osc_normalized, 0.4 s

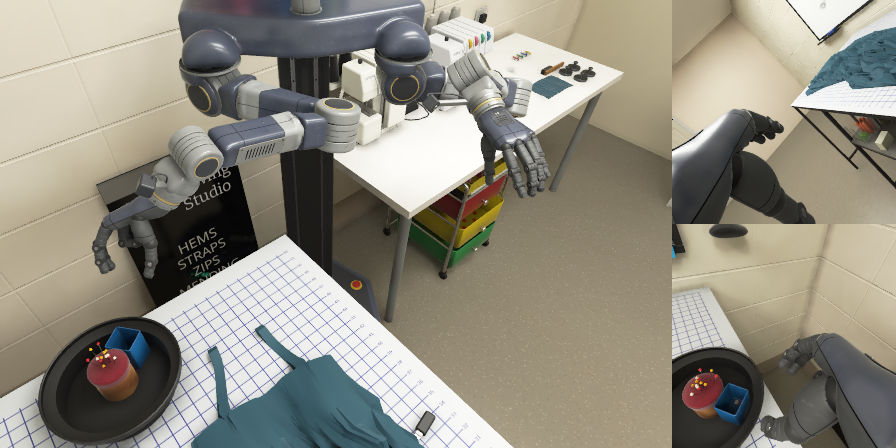R 488 -360 166, 47 -15 -87, -31 -95 0, 60, tips 15 10 124, 24 84 125, 6 84 125, -10 40 66, -21 39 59. L 438 329 234, 47 16 -87, -87 -8 -49, 96, tips 15 12 123, 21 -106 124, 4 -106 125, -13 -107 122, -28 -104 102. Camera 1033 -87 777, -70 11 -71, 15 99 1

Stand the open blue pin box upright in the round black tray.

done
